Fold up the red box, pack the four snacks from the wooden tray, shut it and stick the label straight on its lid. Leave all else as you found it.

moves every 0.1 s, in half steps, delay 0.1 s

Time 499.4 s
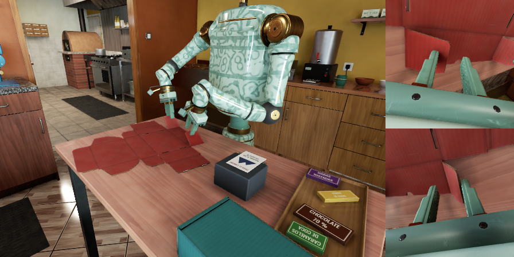C521 R470595513515596477450527582035e464539599 L492596473475588541454452575035e576568458

R525484458496500498500 L495536510
R534486444489500493500 L500514503
R537498439481500487500
R536510443476500484500
R528526452476500484500
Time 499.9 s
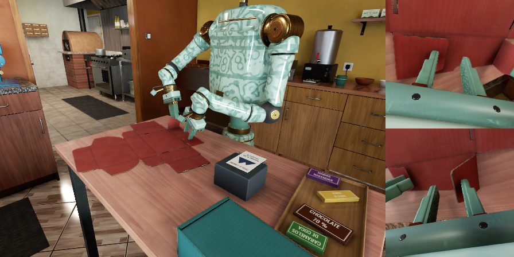C521 R478593500520593468452538579035e464542591 L491602475474587542455450574035e577568461

R523538462480500488500
R515544474
R510542484496500498500
R505526493
R500504500 L502498499
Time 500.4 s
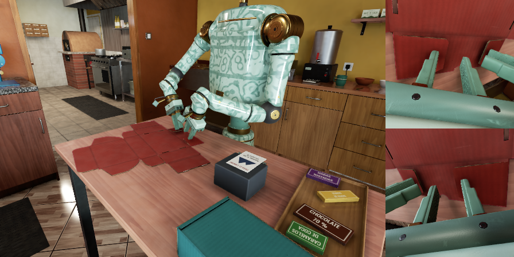C521 R482602493527587458454550574035e471549588 L491602475474587542455450574035e577568461

R498478504507500505500 L503476497495500497500
R495450507513500510500e477484485 L505448493487500490500
R491418511520500514500 L505420485480500486500
R479408513526500515500 L501408473474500485500e435480440
R442434513525500513500 L485436442475500487500e436464394
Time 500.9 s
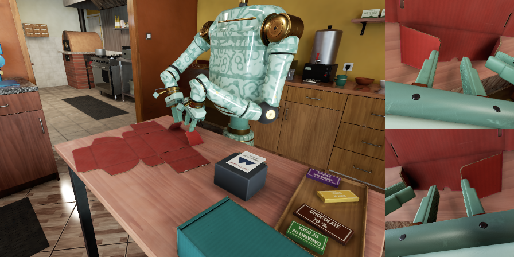C521 R481590494520592467451538578035e467546586 L492590474480592533452462579035e572568459

R408470510519500510500 L467476410481500487500e445456389
R390498510515500508500 L457502392485500489500
R384508510512500508500 L454508392488500492500
R384512510511500507500 L456512393489500493500
R386514505511500507500 L454516392489500493500e457474481
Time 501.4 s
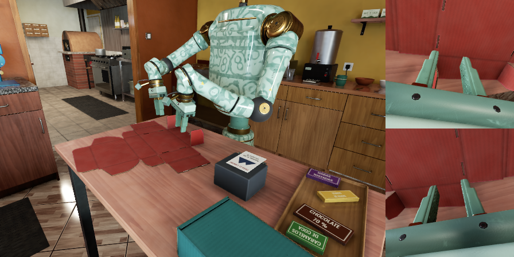C521 R456586497512598482449522583035e457536580 L483585450489598519449478583035e558559438

R389522500509500508500 L451524394488500495500
R392534497508500506500 L448534402489500496500
R402550490507500505500 L446550415492500497500
R412562483505500506500 L445562426492500497500
R431562480505500506500 L452560441
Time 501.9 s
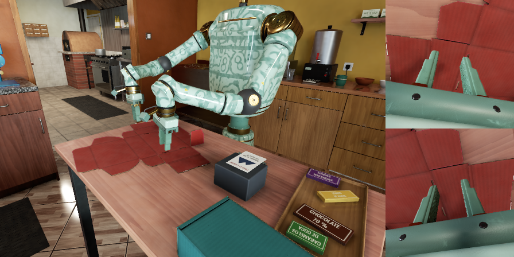C521 R429595496509599490448513584035e455533569 L470594426494599512448487584035e546551434

R447550485 L462548456493500501500
R472528489 L479526476
L492510491
hold
hold
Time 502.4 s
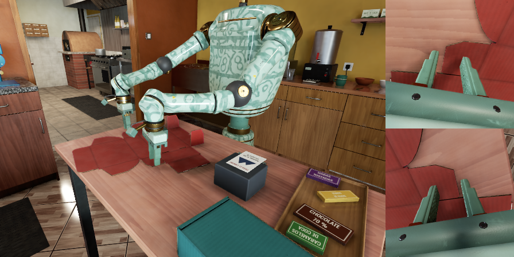C521 R419603493507599491448511585035e457532555 L463603419495599509448490585035e536544434

R500500500
hold
R497506500 L500506503
R493520495 L498520507500498500500
R493526492500498500500 L497526508
R496520493 L498520504
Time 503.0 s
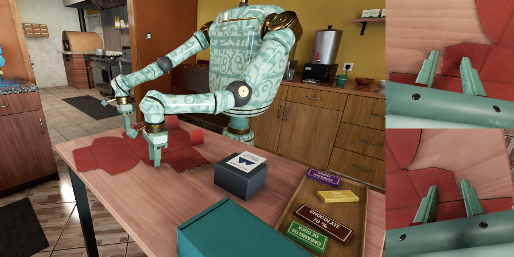C521 R418605493506599491448511585035e458532553 L463605419494599508448490585035e536544434

R502510493 L495512507
R505510485 L492512515503500500500
R508508482 L489510518
R510508481 L489510520
R508498485495498497500 L488500520507500505500
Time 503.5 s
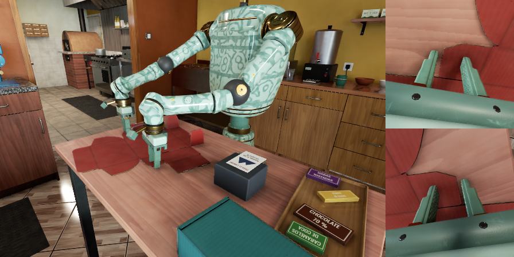C521 R419607491505600493447509585036e459532549 L462606420496600507447492585036e534543435

R507480486490498495500 L490484516511500507500
R507460486485500492500 L490464516513500510500
R516446479482500489500 L488446523518500511500
R512464490482500489500 L493464516519500513500
R496506511480500489500 L508506491520500511500
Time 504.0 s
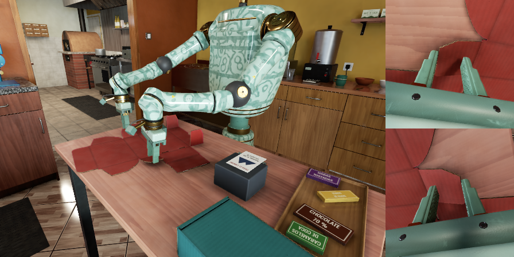C521 R419600490509599487448516584037e457532553 L461600422492599513447484584037e536544434

R487538525484500490500 L516536479516500510500
R489538518 L511536485
R501524502 L501524502
R509510489 L493512511
R514490483 L490492516
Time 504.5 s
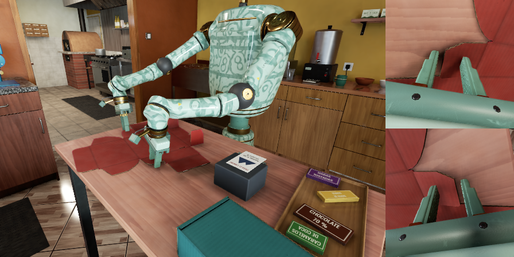C521 R418605492515596477449527582035e458534555 L463605420485596523449473581035e539545433

R516466479 L490470522
R517456480 L490450525
R521464479 L484442540
R518482482 L475452553
R515492484 L465468564
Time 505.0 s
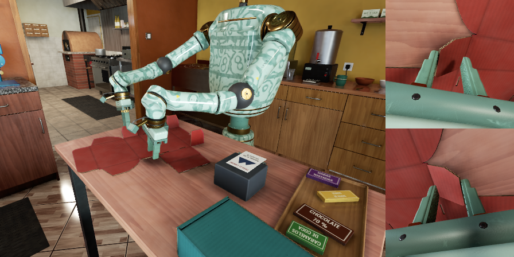C521 R421598488514597478449526582037e457533557 L460596424486597522448474582036e538545434

R511492485497500497500 L460480564510500505500
R508490488 L461492562520500511500
R510488487 L466508558527500516500
R510486487 L469524553528500518500
R513484484 L474540543520500514500
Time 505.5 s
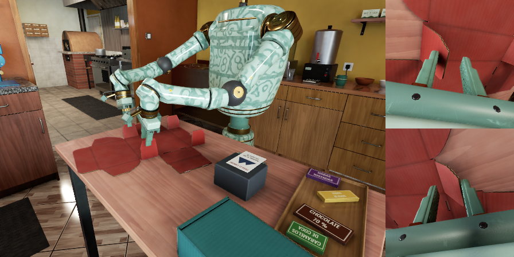C521 R423596485515596477449527582036e457533556 L451593440480592533451461578035e533545440

R514484480 L481552530511500509500
R521484466496500498500 L490544516504500505500
R531484450493500495500 L497524505
R537492442487500490500 L500512503
R536506440478500487500
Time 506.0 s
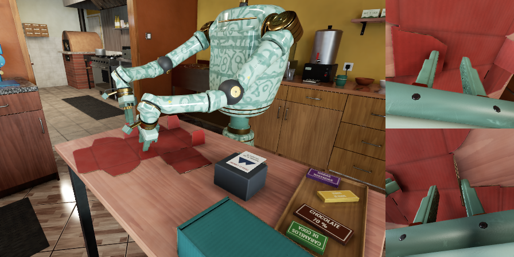C521 R428592477516595475449530581035e458532552 L447601446473587542454450573035e531544443

R532522449474500485500
R526534457477500485500
R520544467485500489500
R512546480493500495500
R507536489 L500510503
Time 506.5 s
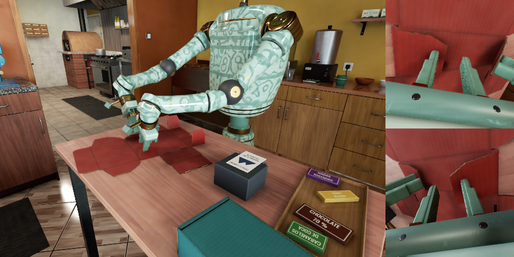C521 R436597466526588460453548574035e463535545 L447601446473587541454451574034e531544443

L500508503
R497492500503500503500 L501494502499500498500
R495466504511500507500 L502470499492500494500
R492434509518500511500 L506436495484500490500
R494408518523500515500 L512408487477500485500
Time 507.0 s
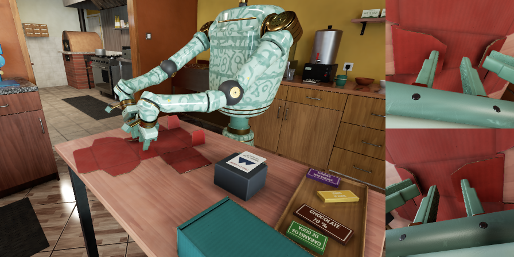C521 R437599464525588461453547575035e464535543 L447599446475589539452454575035e531545443

R493414541524500516500e462468535 L533414474474500485500
R486442573523500515500 L560444454477500485500
R484474601520500511500 L584476441481500487500
R484492614518500508500 L596492436482500489500
R487506617515500508500 L600504438485502489500
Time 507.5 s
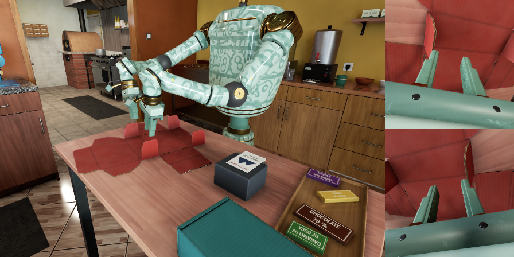C521 R434583477513597478449525582035e456530556 L458583438486597522448474582035e536546439

R488516615514500507500 L598516439488502489500
R492530610512498505500 L595530445489500491500
R496546603508498503500 L593546452492500494500
R501560597505500503500 L590558460496500495500
R506566593504500502500 L586564466496500495500
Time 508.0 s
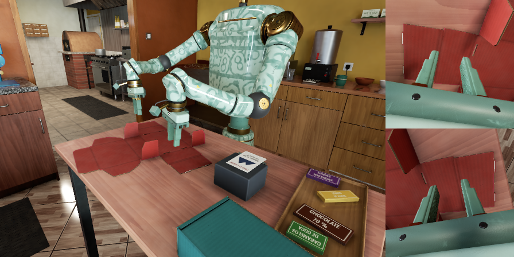C521 R431589505507599488447514584035e455532579 L482588423492599511447486584035e555554431

R505562583504500502500 L576560469
R503552568 L563552475
R502534546 L543534482499502498500e538510507
L519516492
L504504499
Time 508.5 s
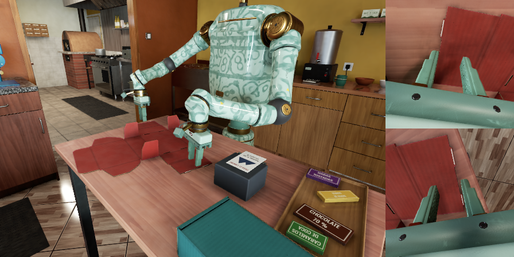C521 R432603524506599491447511584035e460536594 L499602416494599509447489584035e572558430

hold
hold
hold
hold
L501498502
hold
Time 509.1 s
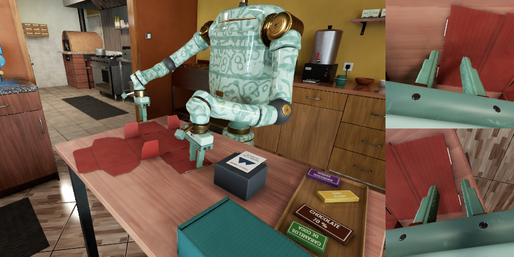C521 R432603525506599491447511584035e460536594 L500603416495599509447489584035e573558431

hold
hold
R499514496 L500514500500498500500
R499526493 L500526500
R499526493 L500524500
R503514495501498502500 L500514503
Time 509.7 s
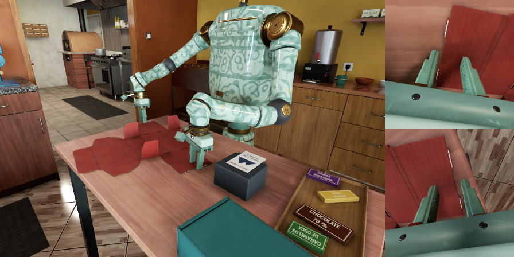C521 R432606524506599491447511584035e461537593 L500605416495599509447490584035e573559432

R506506492 L495508510
R510506484 L490508516
R511506482 L490508519
R510502484497500497500 L490504519
R508488488493500495500 L490490516507500505500
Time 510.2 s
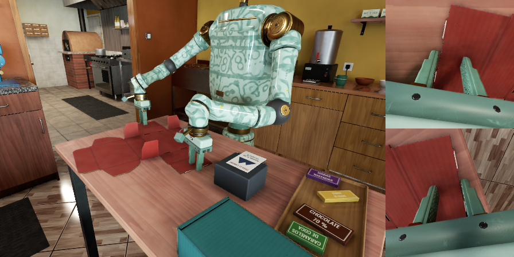C521 R433607522505600493446508584036e461538590 L499606417495600507446492584036e572559432

R507470489489500493500 L492472512512500508500
R511452482485500492500 L490454519516500510500
R518442474482500489500 L487444527518500511500
R525444465481498487500 L479446537519500513500
R524460466478498487500 L477460535519502513500
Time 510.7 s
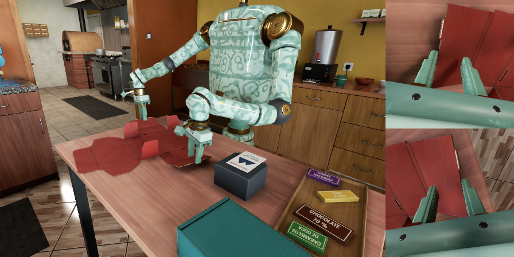C521 R433601521508599488447515584037e459535593 L498600418492599513446485583037e572558430

R500504503478500487500 L500504500522502513500e512508508
R476548539478500487500 L523548462522502513500
R476562539487500490500 L524562464516500510500
R490546516493500495500 L511546485
R511516488493500495500 L493516514505500506500
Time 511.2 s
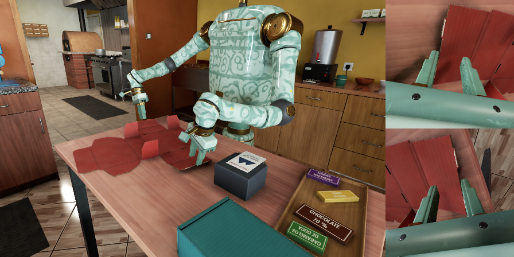C521 R431602523518594472449533580035e462536598 L500601416482594528449467579035e575559431

R521488472490500495500 L482490531508500506500
R529474457489500493500 L474474543511500507500e488504513
R537470445489500493500 L466470556511500507500e482506518
R545468433 L458468570
R550470426489498493489 L453470577511502507489
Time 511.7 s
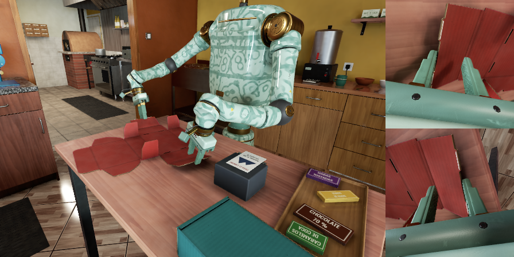C521 R434599520520593469451537579039e462536597 L497598419480593531449463578039e574559432

R531464453497500497500 L470458542
R526458462500500500485 L479452531500500500486
R526452462504498502500 L482454534496500498500
R530458456507498505500 L475458542492502497500
R527464458508500506500 L474466541490502495500e465490499
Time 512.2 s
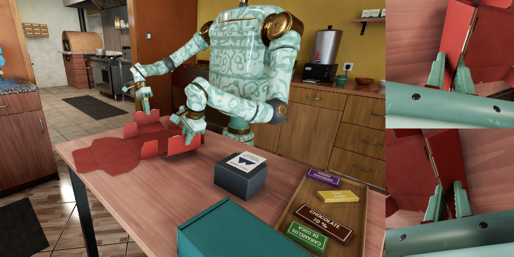C521 R442589508521593469450538578016e459535592 L490588432479592532450462578016e569558432

R526472459507500505500 L476474539493500495500e466494503
R510486487496500498500 L492488515503500503497e493502504
R490498516488500492518 L511500485512502508519e523506499
R477492538488500492500 L524494464512502508500e534500487
R472476545495502497538 L530478456505500503540e529486470
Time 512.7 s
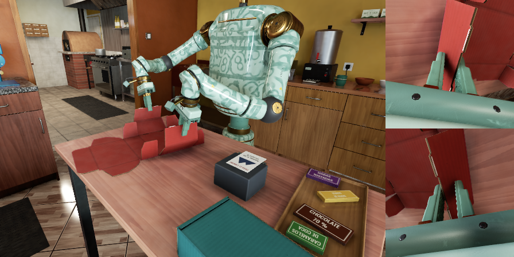C521 R444583504519594472449534579032e456533588 L487582436481594529449466579024e565557430

R472456545503500503500 L530458456496500498533e519470452
R475448535512500508500 L523450459488500492500e506458442
R472454501519500513500 L492456472482500489500e472456452
R468470459520500514500 L461472486481500487500e443460470
R462488419520502517500 L429486497479500491500e422462485
